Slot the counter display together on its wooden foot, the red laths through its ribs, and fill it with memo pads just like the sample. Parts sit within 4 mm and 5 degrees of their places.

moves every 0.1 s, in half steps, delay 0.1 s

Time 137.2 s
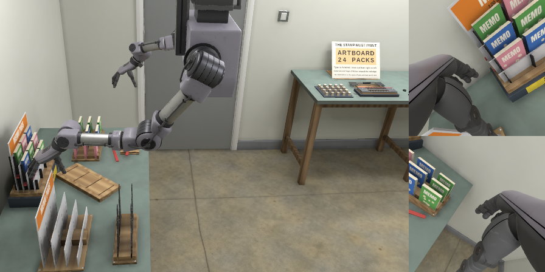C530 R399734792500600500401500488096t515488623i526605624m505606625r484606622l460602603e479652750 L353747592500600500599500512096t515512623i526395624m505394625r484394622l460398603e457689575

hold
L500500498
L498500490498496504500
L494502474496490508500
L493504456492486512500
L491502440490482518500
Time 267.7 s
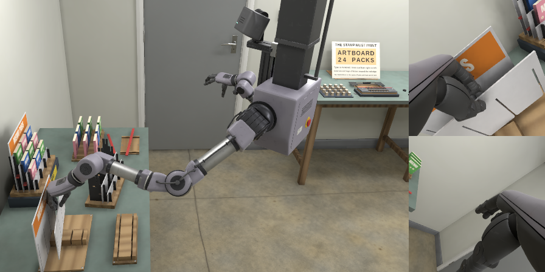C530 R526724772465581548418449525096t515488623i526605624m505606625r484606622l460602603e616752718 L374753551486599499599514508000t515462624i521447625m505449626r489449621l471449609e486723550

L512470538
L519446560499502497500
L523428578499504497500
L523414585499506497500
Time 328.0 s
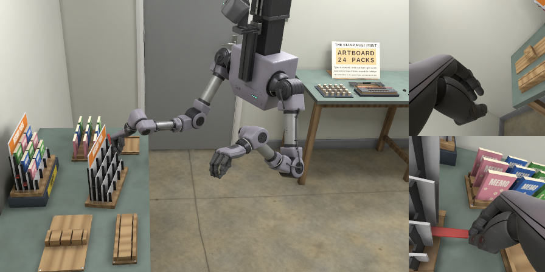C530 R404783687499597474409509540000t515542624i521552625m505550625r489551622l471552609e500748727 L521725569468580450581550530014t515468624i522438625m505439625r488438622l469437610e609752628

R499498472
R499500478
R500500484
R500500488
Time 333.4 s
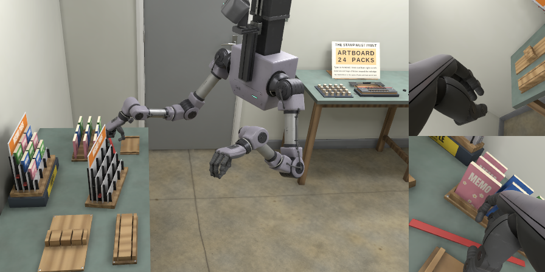C530 R394785719503600496403502478024t515519609i523574610m505543574r489540566l473537560e491750755 L521725569468581450581551529014t515468624i522438625m505439625r488438622l469437610e609752628

R483516537504480506500i499495500
R492508514502490502500t500501500i500496500
hold
Rt500501500
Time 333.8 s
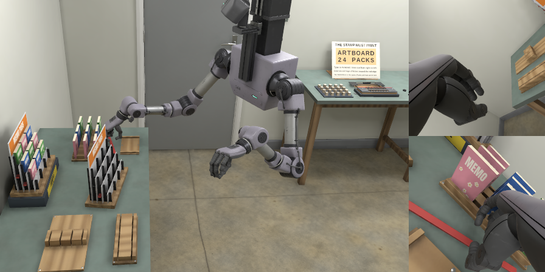C530 R391788726501600500406501465015t515525609i523567610m505543574r489540566l473538560e488748763 L521725569468581450581550529014t515468624i522438625m505439625r488438622l469437610e609752628

R500500500
R500502500t500501499i500497499m500500499r500500499l500500499
R500510500500506502500t500501500i500499500m500500501r500500501
R500518500500512502500t500501500i500499500m500499500r500499500
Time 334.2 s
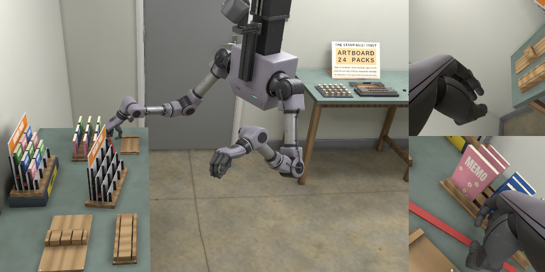C530 R390788726501600500406501466013t516526608i522564609m505544574r489540566l473538559e488748763 L521725569468581450581550529014t515468624i522438625m505439625r488438622l469437610e609752628

R500530500500518500500i500501500m500500501r500500501
R498536500500524500500t500501500i500501500
R498536500500524502500
R500534500500518502500
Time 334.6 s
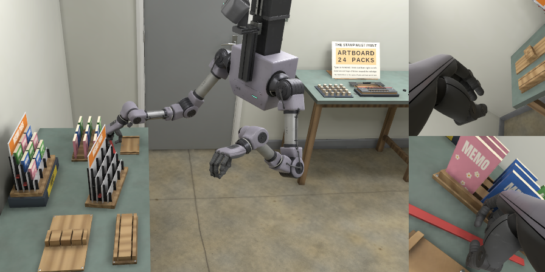C530 R390794726500600500402500480012t516527608i523565609m505543575r489540567l473537559e490749760 L521725569468580450581551530014t515468624i522438625m505439625r488438622l469437610e609752628

R500524500500510500500
R500516500
hold
Rm500500499
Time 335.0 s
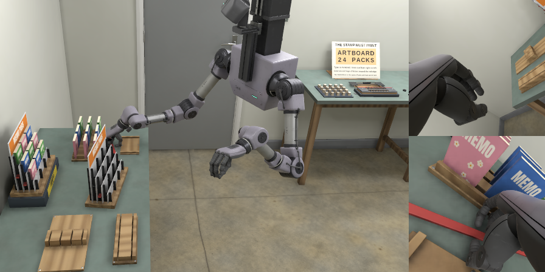C530 R390799726500600500401500487012t516527608i523565609m505543575r489540567l473537559e491750757 L521725569468580450581551529014t515468624i522438625m505439625r488438622l469437610e609752628

Rt500501500i500499500
Rt500505500i500496500
hold
Ri500496501
Ri500496501
Rt500501500i500496500
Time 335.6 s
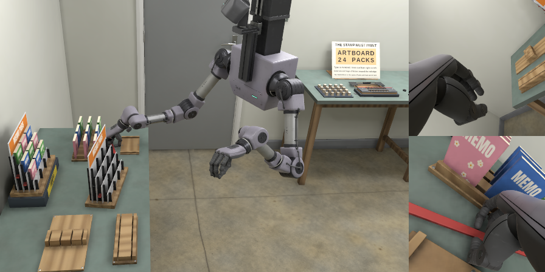C530 R390799726500600500401500487006t516532608i522561609m505543574r489540567l473537559e491750757 L521725569468581450581550529014t515468624i522438625m505439625r488438622l469437610e609752628

Rt500502500i500495500
Rt500501500i500499500
Ri500498499r500500499
R502504500t500503499i500497498m500500497r500500497l500500498
hold
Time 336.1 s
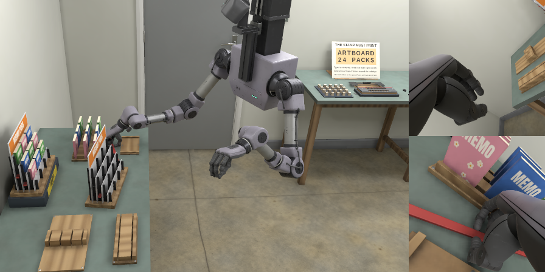C530 R390799726500600500401500487003t516533608i522558609m505543574r489540566l473537559e491750757 L521725569468580450581551529014t515468624i522438625m505439625r488438622l469437610e609752628

Rt500504499i499496499m500500497r500500497l500500497
Rm500500497r500500497
Rm500500497r500500497l500500498
Rm500500497r500500497l500500498
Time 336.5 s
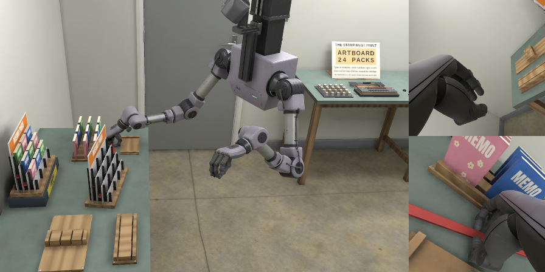C530 R390799726500600500401500487002t515533608i522557609m505544570r489540563l473538556e491750757 L521725569468580450581551529014t515468624i522438625m505439625r488438622l469437610e609752628

R502502500
R502496500i500496498m500500497r500501498l500501498
R502488500
R500480500
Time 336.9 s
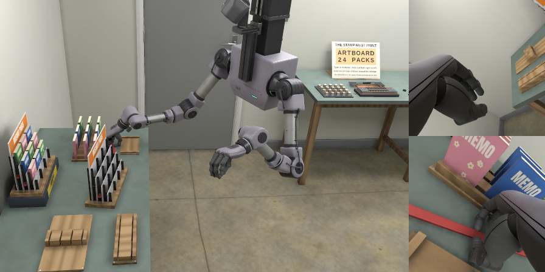C530 R390799726500600500401500487002t515533608i522557610m505544567r489540559l473538554e491750757 L521725569468581450581550529014t515468624i522438625m505439625r488438622l469437610e609752628

R498476500t501504498i500496498m500501499r500501498l500501499
R498470500
R500468500
R500478500
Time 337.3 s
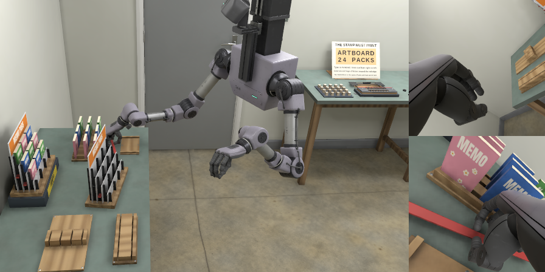C530 R390794726500600500401500487002t515533608i522557609m505544565r488542557l473539552e491750758 L521725569468580450581551529014t515468624i522438625m505439625r488438622l469437610e609752628

R500492500
hold
hold
R520494507502508500500
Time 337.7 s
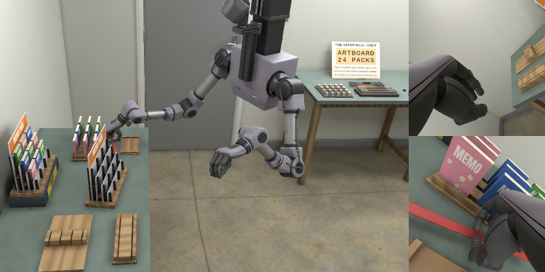C530 R390791726500600500401500487002t515533608i522557609m505545565r488542557l472539552e490750759 L521725569468580450581550529014t515468624i522438625m505439625r488438622l469437610e609752628

R544492515502518500500
R569504522504524498500
R577516524504528498500
R557524518502520498500
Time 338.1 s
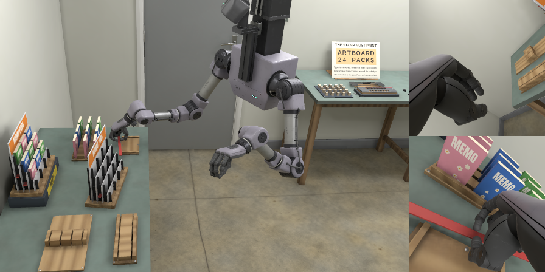C530 R401791730500600502400500501002t515533608i522557609m505545565r488542557l472539552e497754762 L521725569468581450581550530014t515468624i522438625m505439625r488438622l469437610e609752628

R528526509502510498500
R508516504
hold
R500502500
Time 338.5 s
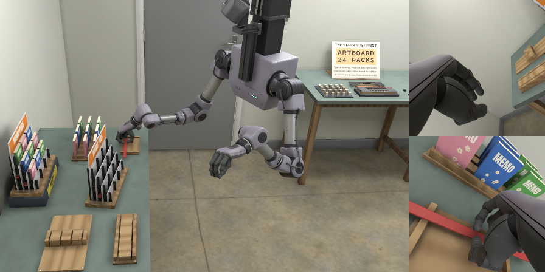C530 R407795731501600503400501508002t515533608i522557609m505545565r488542557l472539552e504757763 L521725569468580450581551529014t515468624i522438625m505439625r488438622l469437610e609752628

hold
Rt501503499i500497499
Rt500501500i500499500
Rt500499500i500501500
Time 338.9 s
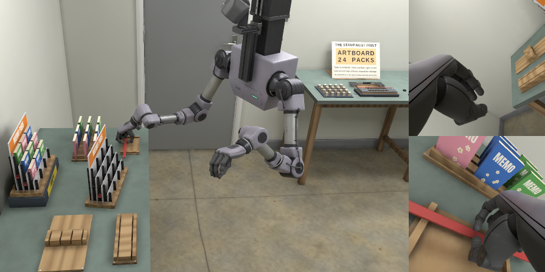C530 R407795732501600503400501508002t515533608i522557610m505545565r488542557l472539552e504757763 L521725569468580450581551529014t515468624i522438625m505439625r488438622l469437610e609752628

hold
Rt500498500
Rt500498500i500501500
Rt500496500i500503500
Rt500494500i501507500m500499503r500499503l500499502
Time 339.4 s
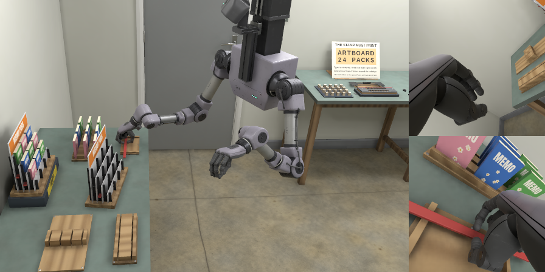C530 R407795732501600503400501508005t515532608i522558610m505545565r488542557l472539552e504757763 L521725569468581450581550530014t515468624i522438625m505439625r488438622l469437610e609752628

Rt500496501m500499505r500499505l500499504
Rm500500506r500499505l500499505
Rm500500506r500499505l500499504
Ri500501500r500499504l500499503
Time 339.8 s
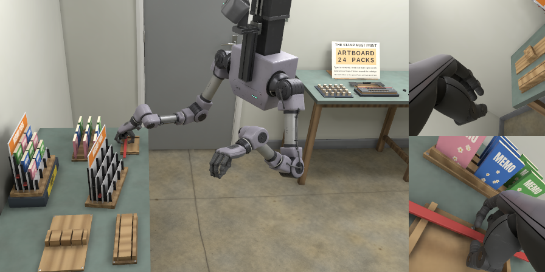C530 R407795731501600503400501508012t515527608i523565610m505544569r489541561l473538556e504757763 L521725569468581450581550529014t515468624i522438625m505439625r488438622l469437610e609752628

Rm500500503
Rr500500502l500500501
hold
R500496500
R500480500
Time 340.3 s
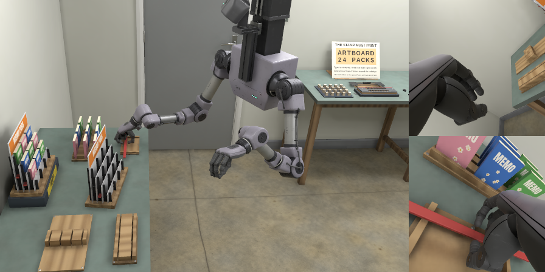C530 R407795731501600503400501508013t515527609i523566610m505544574r489540566l473537559e504757763 L521725569468581450581550529014t515468624i522438625m505439625r488438622l469437610e609752628

R500462500
R498452500
R498456500
R500472500
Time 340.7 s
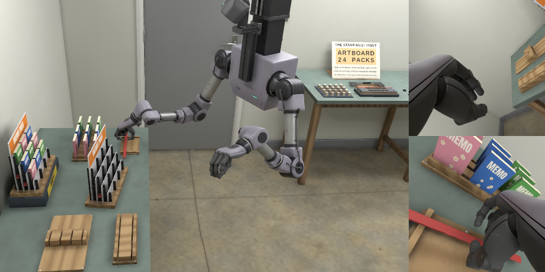C530 R407788732501600503400501508013t515527609i523566610m505544574r489540566l473537559e503756764 L521725569468581450581551529014t515468624i522438625m505439625r488438622l469437610e609752628

hold
R502500500
hold
hold
